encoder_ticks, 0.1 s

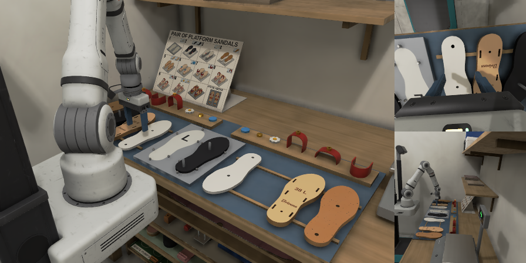R joints -34 28 127 -1 25 37, 401 232 828, 0 0 -100, 3 100 0, 71. Torso joints 465. Base. Camera -320 -633 1390, 68 56 -48, 62 -78 -3
1657,2366,3494,2041,2330,2467,71,465,0,0,2048

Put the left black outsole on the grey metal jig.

1592,2397,3424,2051,2368,2521,71,465,0,0,2048
